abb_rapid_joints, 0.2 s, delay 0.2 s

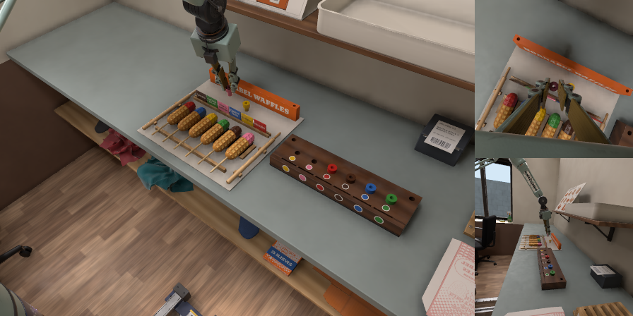R joints -7 51 91 9 22 -19, 971 140 890, 27 10 -96, 31 -95 -1, 23. Torso joints 154. Camera 252 -576 1622, 48 47 -74, 65 -76 -7
MoveAbsJ [-7.2,51.0,91.0,9.3,22.2,-18.7], vmax, fine, tool0;
g_MoveTo 22.9;
Set_torso [154.4];

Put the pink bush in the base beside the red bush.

MoveAbsJ [-1.4,49.1,95.0,8.6,20.2,-18.5], vmax, fine, tool0;
g_MoveTo 0.2;
